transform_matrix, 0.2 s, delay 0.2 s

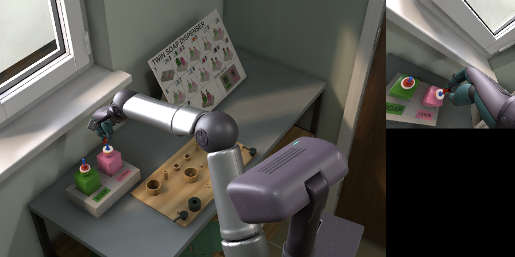R 659 -288 185, 2 -4 -100, 93 -36 4, 3, tips 14 38 124, 23 57 125, 6 56 125, -10 43 56, -22 42 51. Base. Camera -155 716 1354, 34 -66 -67, -89 -45 -1
matrix: 0.359 0.933 0.023 0.659 0.933 -0.358 -0.040 -0.288 -0.030 0.036 -0.999 0.185; gripper: 0.003; thumb: 0.014 0.038 0.124; index: 0.023 0.057 0.125; middle: 0.006 0.056 0.125; ring: -0.010 0.043 0.056; little: -0.022 0.042 0.051
base: 0.000 0.000 0.000

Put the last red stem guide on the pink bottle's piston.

matrix: 0.359 0.933 0.030 0.658 0.933 -0.358 -0.036 -0.288 -0.023 0.041 -0.999 0.176; gripper: 0.000; thumb: 0.015 0.050 0.121; index: 0.022 0.051 0.123; middle: 0.006 0.050 0.123; little: -0.021 0.041 0.051
